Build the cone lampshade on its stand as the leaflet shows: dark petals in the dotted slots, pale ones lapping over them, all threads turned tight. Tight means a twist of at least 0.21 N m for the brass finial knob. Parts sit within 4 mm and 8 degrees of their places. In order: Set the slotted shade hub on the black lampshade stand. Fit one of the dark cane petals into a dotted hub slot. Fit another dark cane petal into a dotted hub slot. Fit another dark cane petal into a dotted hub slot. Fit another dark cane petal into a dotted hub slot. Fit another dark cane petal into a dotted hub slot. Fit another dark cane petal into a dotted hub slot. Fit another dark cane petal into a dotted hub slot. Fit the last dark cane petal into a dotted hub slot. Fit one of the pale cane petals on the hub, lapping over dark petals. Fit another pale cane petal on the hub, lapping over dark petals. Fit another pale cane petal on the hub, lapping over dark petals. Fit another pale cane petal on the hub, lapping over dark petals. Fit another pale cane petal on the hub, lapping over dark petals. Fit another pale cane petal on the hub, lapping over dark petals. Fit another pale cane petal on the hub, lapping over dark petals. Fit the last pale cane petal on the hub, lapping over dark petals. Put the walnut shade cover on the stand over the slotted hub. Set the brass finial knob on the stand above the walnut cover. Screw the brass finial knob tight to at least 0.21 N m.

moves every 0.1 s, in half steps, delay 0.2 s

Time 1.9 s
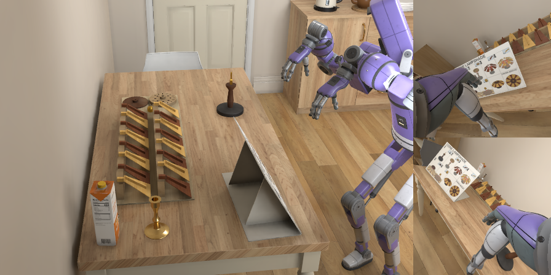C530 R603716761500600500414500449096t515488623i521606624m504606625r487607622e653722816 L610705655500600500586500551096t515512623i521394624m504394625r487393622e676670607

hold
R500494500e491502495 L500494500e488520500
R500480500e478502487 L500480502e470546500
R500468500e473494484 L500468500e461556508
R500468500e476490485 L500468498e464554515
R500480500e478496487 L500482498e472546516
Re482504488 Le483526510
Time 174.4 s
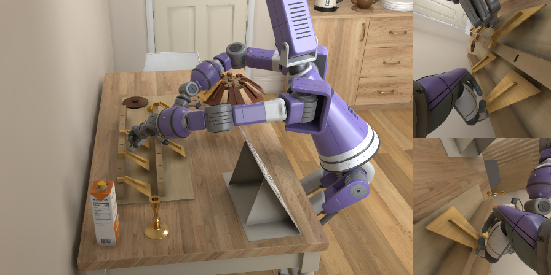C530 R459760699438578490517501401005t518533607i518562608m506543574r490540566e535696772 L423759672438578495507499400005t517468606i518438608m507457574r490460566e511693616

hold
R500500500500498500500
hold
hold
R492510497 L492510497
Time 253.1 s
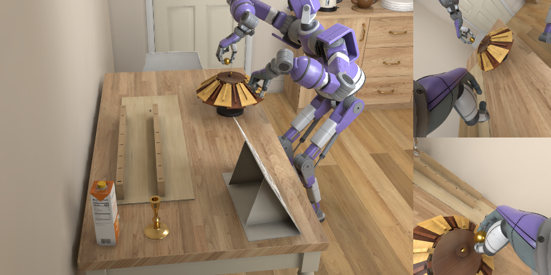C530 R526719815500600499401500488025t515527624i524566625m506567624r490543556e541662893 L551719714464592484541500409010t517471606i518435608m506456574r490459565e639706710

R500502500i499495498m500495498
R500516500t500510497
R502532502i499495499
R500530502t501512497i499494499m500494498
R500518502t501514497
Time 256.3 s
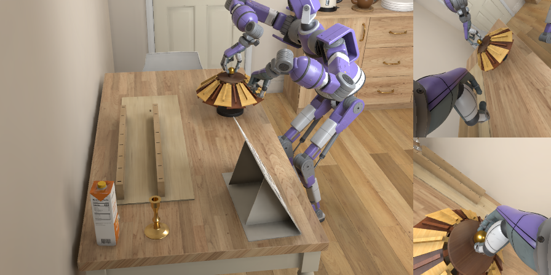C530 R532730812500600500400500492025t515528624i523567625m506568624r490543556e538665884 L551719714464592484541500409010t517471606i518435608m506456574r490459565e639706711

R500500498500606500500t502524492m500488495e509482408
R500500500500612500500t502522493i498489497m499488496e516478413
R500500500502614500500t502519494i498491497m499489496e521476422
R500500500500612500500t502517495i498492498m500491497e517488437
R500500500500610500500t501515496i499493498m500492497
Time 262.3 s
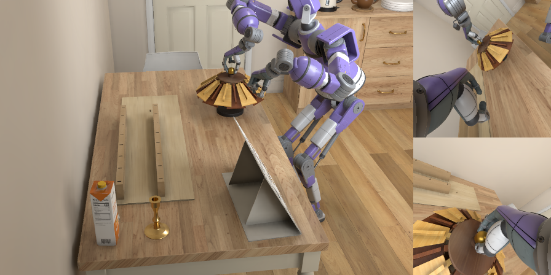C530 R531731812500600500427500568023t514528624i523565624m506567625r490540562e540661863 L552719714464592484541500409010t517471606i518435608m506456574r490459565e639706711

R498500502500616502500t503521493i499491498m500489496r500501497
R498500502500616502500t503520494i499492498m500490496r500501497e496520482
R498500502500618500500t503518495r500501498
R498500502500614500500t503516495i499493498m500491496
R498500502498614500500t503515496i499494498m500492497r500501499
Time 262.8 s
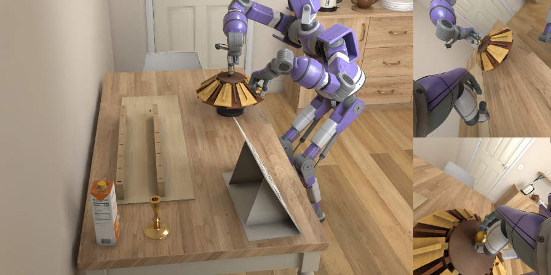C530 R531731812500600501528500596023t514528624i523566625m506567625r490541557e541664855 L551718714464592484541500409010t517471606i518435608m506456574r490459565e639706711

R499500504498614500500t503514496r500501499
R499500504498618500500t502515496m499491497
R501500504500616500500t503517495i499492498m499490496
R501500504500618500500t503518495m499489496e494502602
R500500502498614500500t503519494i499491498m500489496e499508611
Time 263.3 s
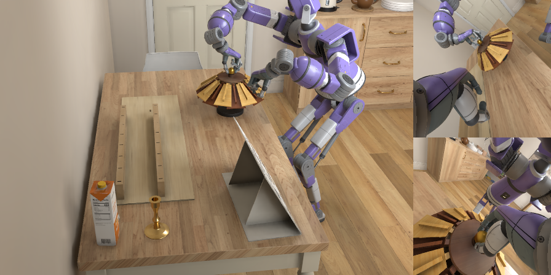C530 R531731813500600501598500520024t515528624i523566625m506567625r490543556e537666870 L552719714464592484541500409010t517471606i518435608m506456574r490459565e639706711

R500500502498616502500e508510618
R500500502498618502500e516514617
R500500502498616502500t502517495e527504607
R500500502498608502500t501509498i499496499m500494498e530494585
R502500502496588503500t499500500i500499500m500499500e526492559
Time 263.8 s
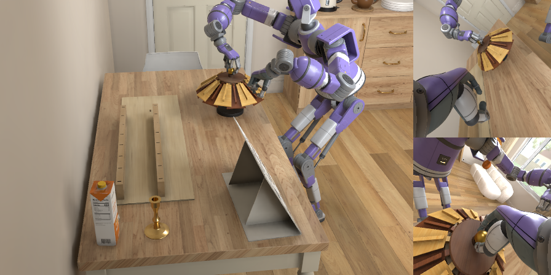C530 R532731813500600502564501423023t515528623i524566625m506567625r490543556e540668898 L552719714464592484541500409010t517471606i518435608m506456574r490459565e639706710

R502498500496556501500t500499500i500501500m500501500e517494536
R500498500498528500500t500499500i500501500m500501500
R500500500t501498500i500502500m500502500
Rt500497500i500503500m500502500
Ri500503500m500503500
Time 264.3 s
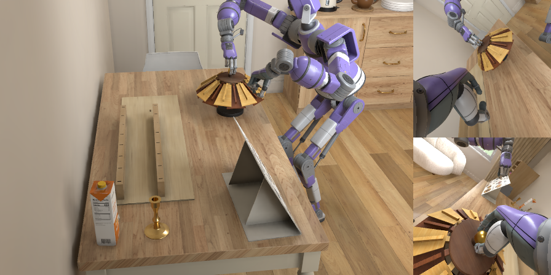C530 R532731813501600500512500401027t515526624i524568625m506570625r490543556e543666906 L551718714464592484541500409010t517471606i518435608m506456574r490459565e639706711

Rt500497500m500502500r500499504
R500500502500482502500i500502500r500499505
R500500502500450502500t500498501r500499505
R498500500500420500500r500499505
R498500498500402500500r500499505
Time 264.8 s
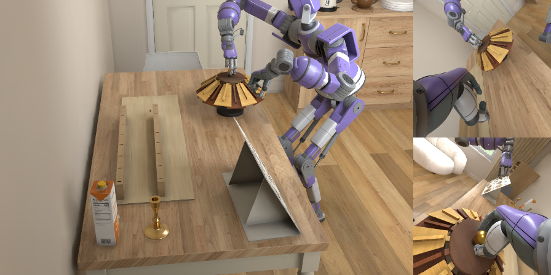C530 R532731813499600501522501402035t515522624i524572625m506573625r490542560e542669905 L552719714464592484541500409010t517471606i518435608m506456574r490459565e639706711

R500500498500390500500r500499504
R500500498500388500500
R498500498500388500500
R498502498502388502500e487506393
R500502498502388502500
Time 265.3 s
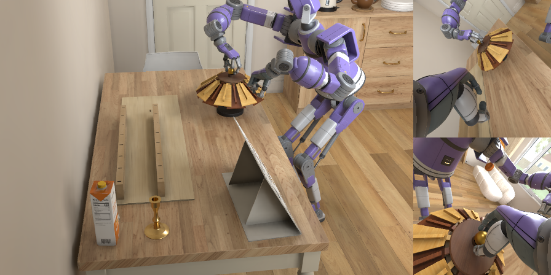C530 R531730813500600499592500460036t515521625i524573625m506573625r490540566e534678884 L551719714464592484541500409010t517471606i518435608m506456574r490459565e639706711

R500500498502388502500e503496407
R500500498502388502500e515472419
R498500498503388504500e528438425
R498500498503388504500e536426438
R500498498500390502500
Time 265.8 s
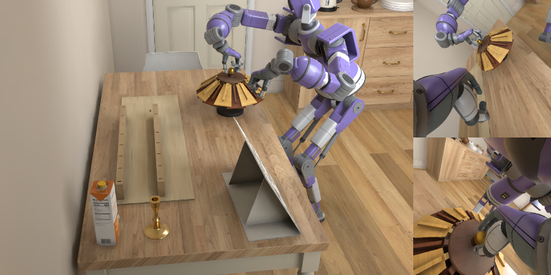C530 R531731812500600499580500560036t515521625i524573625m506573625r490540566e536672861 L551719714465592484541500409010t517471606i518435608m506456574r490459565e639706711

R500500500500388502500e516468486
R500500498500388502500e516464498
R500498498502388502500e519454507
R502498498502392500500e513460522
R502500500500390500500
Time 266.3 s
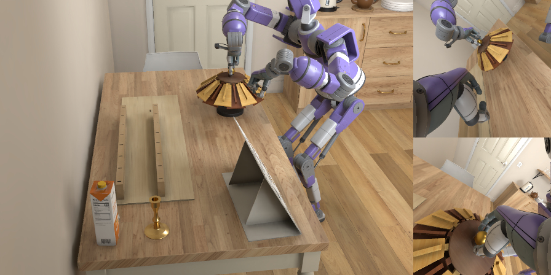C530 R531730812499600499488500599036t515521625i524573625m506573625r490540566e542660856 L551719714464592484541500409010t517471606i518435608m506456574r490459565e639706711

R502500500500390500500
R502500500500388500500
R502500500500390500500
R502500502502400500500t500506500i500495500m500495500e488520590
R502500502500416500500e486538587
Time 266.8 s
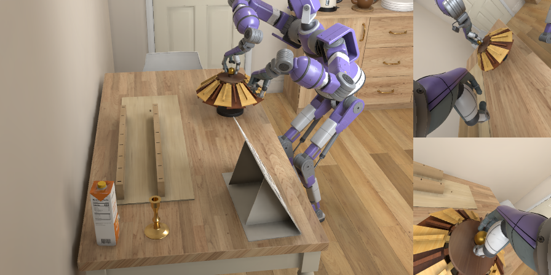C530 R532730812499600500409500540036t515521625i524573625m506573625r490540566e541657873 L551719714464592484541500409010t517471606i518435608m506456574r490459565e639706711

R500500502500450500500t500505500i500495500m500495500e488540558
R500500500500490500500t501504499i499499500m500498499
R500500498500536500500t501513497i499495499m500495498r500500498
R498500498500582500500t502520494i499491498m500492497r500500497e499488421
R496500499500608500500r500500497e506484400
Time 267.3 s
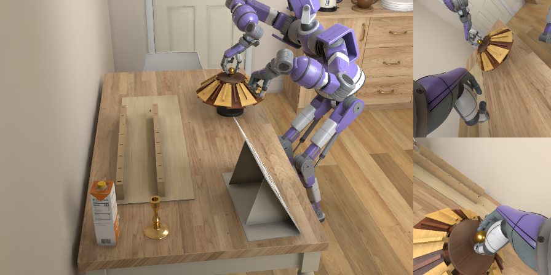C530 R532730812499600500400499496027t515526625i524568625m506568625r490540566e539663882 L551719714464592484541500409010t517471606i518435608m506456574r490459565e639706711

R496500499500616500500m499491497r500500497
R496500501500620500500t503517495i499493498r500500497e511496420
R498500502500620500500t504515496i499494498m500493498r500500497e518488429
R498500502500620500500t504513497i499495499r500501497e516492443
R498500502500620500500t503513497m500495499r500501497
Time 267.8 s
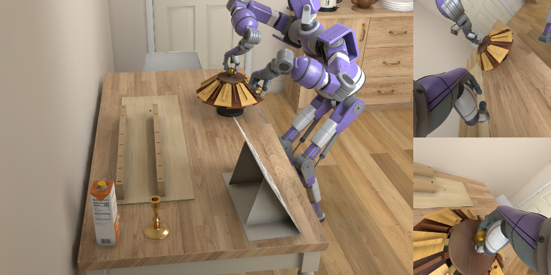C530 R531731812500600500442500581024t514527624i524566625m506567625r490540561e541660860 L552719714464592484541500409010t517471606i518435608m506456574r490459565e639706711

R496500503500616500500t502512497
R496500503500618500500t502511497i499496499r500501498
R498500502500616500500t502510498i499497499m500496499e490516514
R499500504500616500500t503509498r500501499
R501500504500616500500t503508498
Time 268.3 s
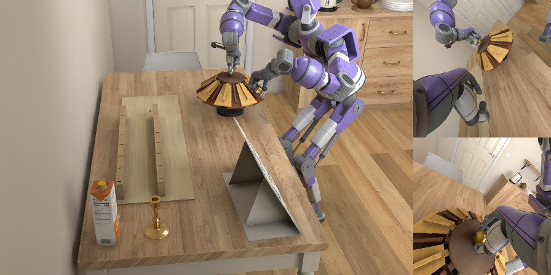C530 R531731812499600500547501588025t514527624i524567625m506567625r490542557e540665856 L551719714464592484541500409010t517471606i518435608m506456574r490459565e639706711

R501500504498618500500
R501500504498616500500t503510498
R501500504498618498500t503512497i500496499m500495498e492506602
R501500504498618498500t503514497i500495499e498512613
R503500504498618500500t503513497e506514618
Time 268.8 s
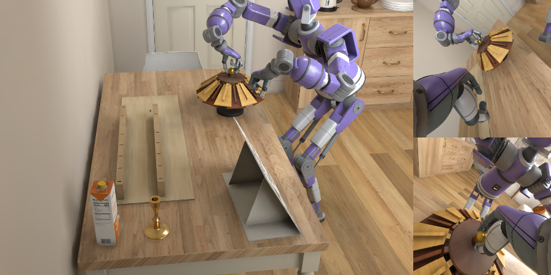C530 R531731813499600500600501500025t514527624i523567625m506567625r490543556e537666875 L551719714464592484541500409010t517471606i518435608m506456574r490459565e639706711

R503500504498618500500t503513497m499494498e516514617
R502500502498612500500t503512497e524508602
R502500502498602500500t502507499i499497499m500496499e527500581
R502500500496588501500t500501500i500499500m501499500e525498561
R502500500496560501500t500499500i500501500m501501500e517496536
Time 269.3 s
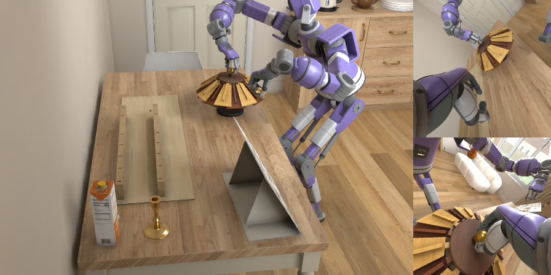C530 R532731813499600501547501412025t514528624i524567625m506568625r490543556e541668902 L552719714464592484541500409010t517471606i518435608m506456574r490459565e639706711

R502500500498530500500t500498500i500501500m500501500
Rt500498500i500502500m500502500
Rt500497500i500503500m500502500
R500500500500500500500t501495500i500503500m500504500r500499503
Ri500503500m500502500r500498506
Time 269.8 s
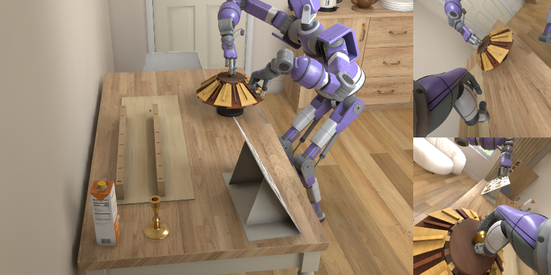C530 R532731813499600500513500401030t514525625i524569625m507571626r490543556e543667907 L551719714464592484541500409010t517471606i518435608m506456574r490459565e639706711

Rr500498506
R500500500500486500500r500499506
R500500500502456500500
R498500500502426500500r500500503
R498502498500404500500
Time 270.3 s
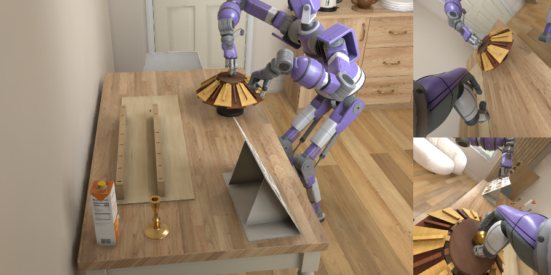C530 R532731813499600500520500402037t515521625i524573625m507573626r490540564e542670905 L552719714464592484541500409010t517471606i518435608m506456574r490459565e639706711

R498502498500394500500
R498500498500388500500
R498500498500388500500
R500500500502388500500
R500500500502390502500e496498402
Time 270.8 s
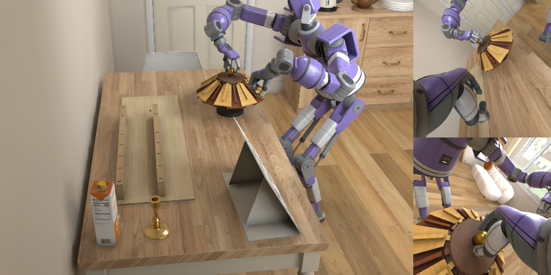C530 R531731813499600499591500459037t515520625i524573625m507573626r490540566e534678884 L551719714464592484541500409010t517471606i518435608m506456574r490459565e639706711

R498500498502390502500
R497500496502386502500e514474415
R499502496502390502500e526444424
R500500498501390504500e534426437
R498498500500388502500e529442462
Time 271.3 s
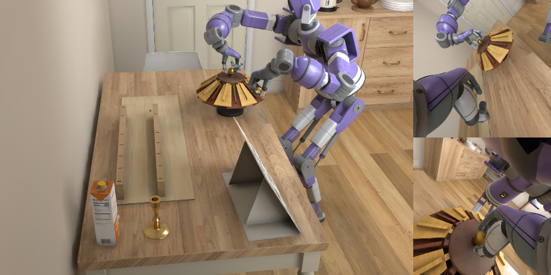C530 R531731812501600499582500558037t515520625i524573625m507573626r490540566e536673861 L551719714465592484541500409010t517471606i518435608m506456574r490459565e639706711

R498498500500386502500
R500500498500388500500e514470496
R502500498500390500500e519456503
R502500498502388502500
R502498500500388500500e506470540
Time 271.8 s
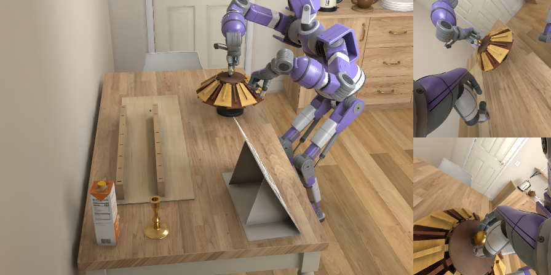C530 R531731812500600500492500600037t515520625i524573625m507573626r490540566e541661856 L551719714465592484541500409010t517471606i518435608m506456574r490459565e639706711

R502500500500390498500
R502500500500388500500e490498572
R502500500500390500500
R502500502500400500500t500506500i500495500m500494500
R500500502500414500500
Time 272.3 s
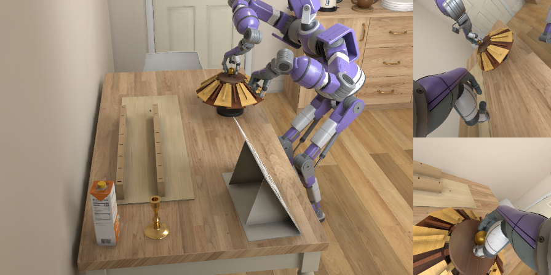C530 R532731812500600500410500543037t515520625i524573625m507573626r490540566e541658872 L552719714464592484541500409010t517471606i518435608m506456574r490459565e639706711

R500500502500446500500t500505500i500495500m500494500
R500500500500486500500t500503499i499499500m500498499
R500500498500532500500t501512497i499495499m499495498r500500498
R498500498500578498500t501516496i499493498m499493497r500500497
R498500498500608500500t502516496i499493498m499492497r500500497
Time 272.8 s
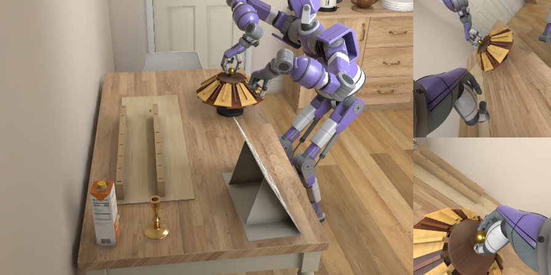C530 R532731812500600500400500496027t515526624i524568625m507568626r490540566e540660881 L551719714464592484541500409010t517471606i518435608m506456574r490459565e639706711

R498500498500618500500t503517495i499493498m500492497r500500497
R498500498500618500500t503518495i499493498r500500497e505510421
R498500500500620502500t504519495i499490498m500490497r500500497e514496427
R498500500502618502500t504518495i499491498r500501497e512500444
R498500500500620500500t504517495r500501497
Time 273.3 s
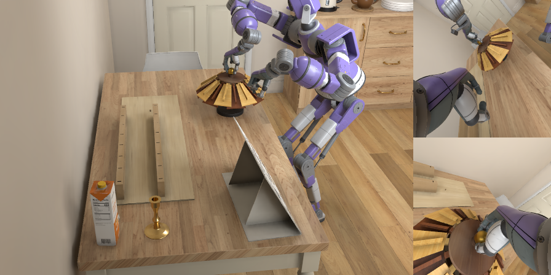C530 R531731812501600500433501574024t514528624i524567625m506567625r490540561e540661863 L552719714464592484541500409010t517471606i518435608m506456574r490459565e639706711

R498500502500618500500t503514496i499493498m500492497r500501497e495522480
R498500502500620500500t503511497i499494498m500494498r500501498
R498500502500616500500t502510498i499495499
R498500502500618500500m500495498r500501499e488512528
R498500502500618500500
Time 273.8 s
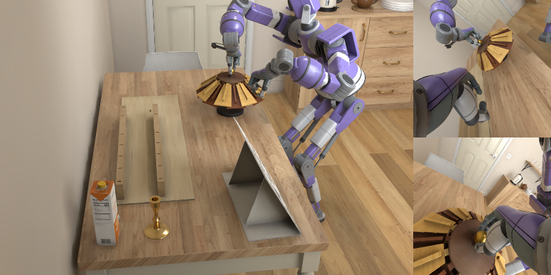C530 R531731812499600500545501589025t514527624i524567625m506567625r490542557e539665856 L552719714464592484541500409010t517471606i518435608m506456574r490459565e639706711

R498500502500618500500
R501500504500618498500t503510498i499495499
R501500504500618498500e492506600
R500500502500618500500t503509498i499496499m500495499e498512613
R500500502498618500500e506512616
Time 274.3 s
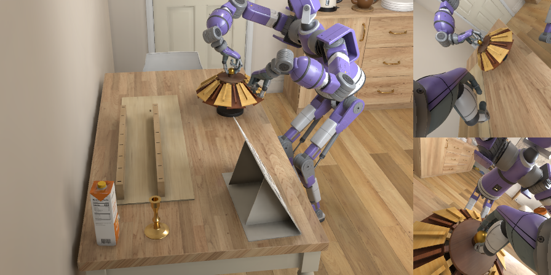C530 R531731813499600501600501501025t514527624i524567625m506567625r490543556e537666874 L552719714464592484541500409010t517471606i518435608m506456574r490459565e639706711

R500500502498618498500e516512617
R502500502498614498500t502508498e523512604
R502500502498606500500t501505499i500497499m500497499e528500585
R502500502498592500500t500501500i500499500m500499500e525498563
R502500500498568498500t500499500i500501500m500501500e518498540
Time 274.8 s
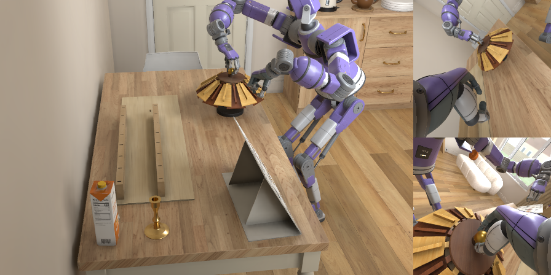C530 R532731813499600501558501419025t514527624i523567625m506567626r490543556e539668897 L552719714464592484541500409010t517471606i518435608m506456574r490459565e639706711

R502500500498534498500t501498500i500502500m500501500
Rt501498500i500502500m500502500
Rt501498500i500503500m500502500
Rt500496500i500504500m500504500r500499503
Ri500503500r500498506
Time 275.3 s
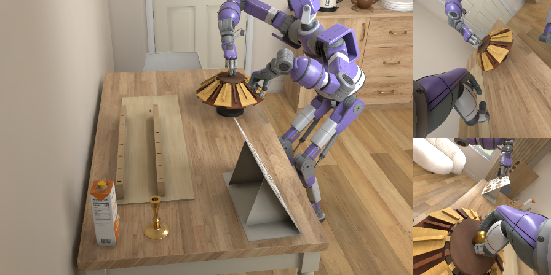C530 R532731813500600500512500401030t514524624i524570625m507570626r490543556e543668907 L551719714464592484541500409010t517471606i518435608m506456574r490459565e639706711

Rm500501499r500498506
R498500500500490500500t501499500r500499506
R498500500502460500500
R498500500502428500500r500500503
R498500498500406500500
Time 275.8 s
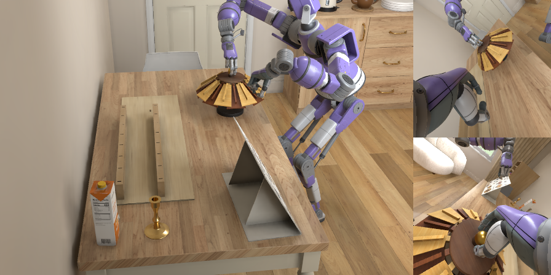C530 R532731813500600500519500402037t515521624i524573625m507573625r490540564e542670905 L552718714464592484541500409010t517471606i518435608m506456574r490459565e639706711

R498500498500392498500
R498500498500388498500
R498502498500386500500
R498502500500388500500e488504397
R500500500500386502500
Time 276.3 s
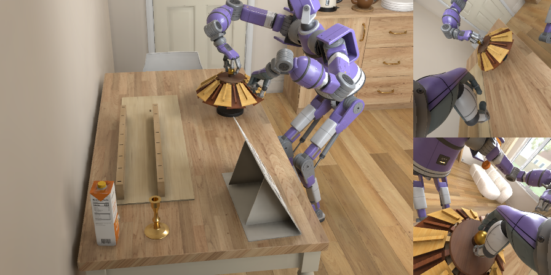C530 R531731813500600500590500455037t515521624i524573625m507573625r490540566e534679885 L551719714464592484541500409010t517471606i518435608m506456574r490459565e639706711

R500500498500388502500
R499502496502388502500e512478410
R497502496502388502500e525444420
R498498498501386504500e533426433
R498498500500388502500e528444456
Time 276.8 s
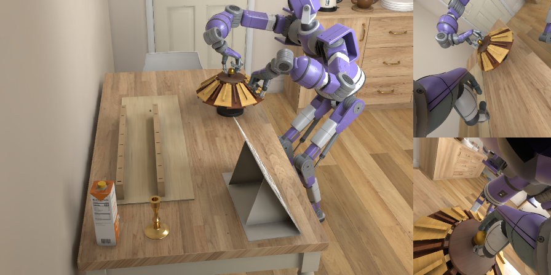C530 R531731812501600499584499555037t515521624i524573625m507573625r490540566e536674861 L551719714464592484541500409010t517471606i518435608m506456574r490459565e639706711

R500500500500388502500
R500500500500390502500
R500500498500388500500
R502498498500390500500
R502500498500390500500
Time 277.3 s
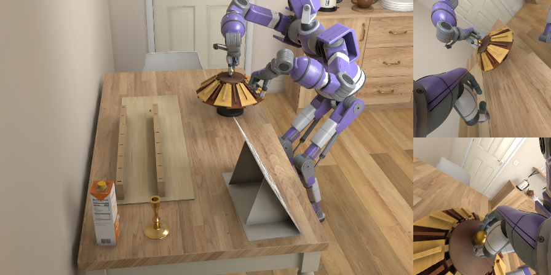C530 R531731812500600500504500600037t515521624i524573625m507573625r490540566e540665856 L551719714464592484541500409010t517471606i518435608m506456574r490459565e639706711

R502500500500392500500
R502500500500390500500
R502500500500392500500e497492579
R502498502500398500500t500504500i500495500m500496500
R502498502500414500500t500505500
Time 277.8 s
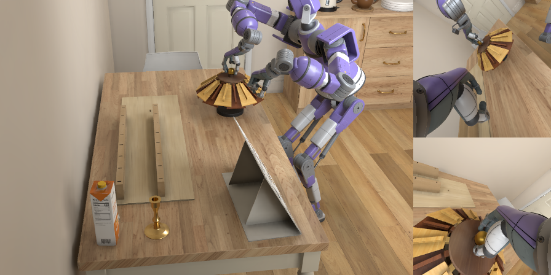C530 R531731812500600500410500545037t515521624i524573625m507573625r490540566e539661872 L551719714464592484541500409010t517471606i518435608m506456574r490459565e639706711

R500500500500442500500t500505500i500494500m500496500
R498500500500482498500t500501500i500499500m500499500
R500502500500526498500t501511497i499495498m500495498r500500499e503488475
R498502498500574500500t501518495i499492497m499492497r500500497
R498500498500604500500t502518495i499491498
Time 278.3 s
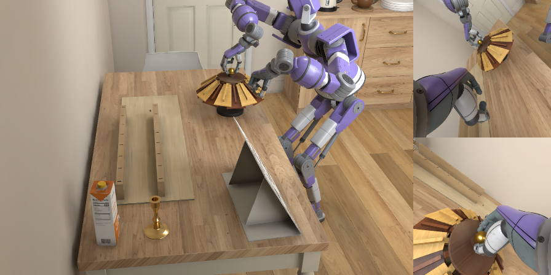C530 R532731812500600500400500496028t515525624i524568625m506569625r490540566e539662882 L551719714464592484541500409010t517471606i518435608m506456574r490459565e639706711

R498500498500614500500t502520494i499491498m500491497r500500497e503502409
R498500500502618500500t503523492i498489497m500490496r500500497e514490415
R498500500502618502500t504524492m500489496e516494425
R498500500502620502500t504526491i498487496m500487496r500500497
R498500502500616500500t504524492
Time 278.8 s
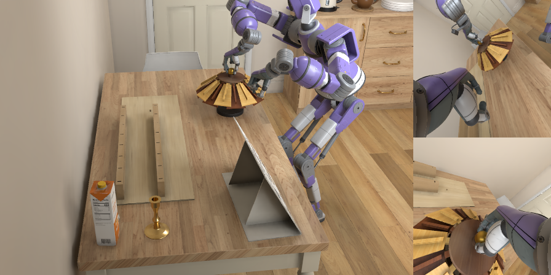C530 R531731812500600500440500580023t514528624i524566625m506567624r490540561e541660859 L551719714464592484541500409010t517471606i518435608m506456574r490459565e639706711

R498500502500616500500t504522493i498488497m500488496r500501497e496522482
R498500502500614500500t504519495i498491498m499491497
R498500502500614500500t504516496i498492498m499492498r500501498
R498500502500614500500t502512497i499493498m500494498r500501499
R500502502500616502500t502509498i499495499m500495499r500501499
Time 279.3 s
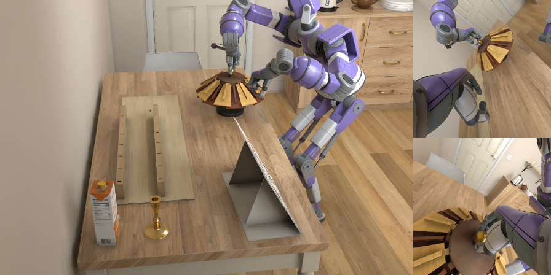C530 R531731812500600500544500590024t515528624i524566625m506567625r490541557e539667856 L552719714464592484541500409010t517471606i518435608m506456574r490459565e639706711

R500500502500618502500t502507498m500496499r500501499
R500500502500614500500
R500502502498618500500t501506498e499486593
R500502502498616500500t501508498m500495498e506486604
R500500502500616500500t502511497i499493498m500493498e510502616
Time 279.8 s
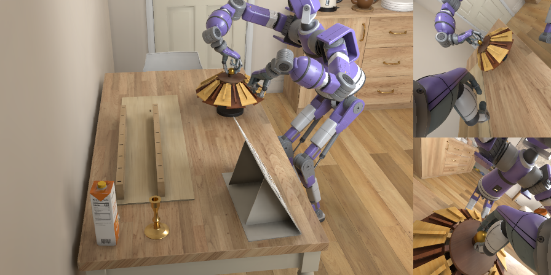C530 R531731813500600501600500503025t515527624i524567626m506568625r490543555e536667874 L552719714464592484541500409010t517471606i518435608m506456574r490459565e639706711

R500500502500618500500t502515496i499491497m500492497e514514617
R502502500498616502500t502516496m500491497e523510608
R502500500498608502500t501510498i499495499m500495499e530492585
R502500500498590502500t500501500i499499500m500499500e527488561
R502500500498564502500t500499500i500501500m500501500e519490538
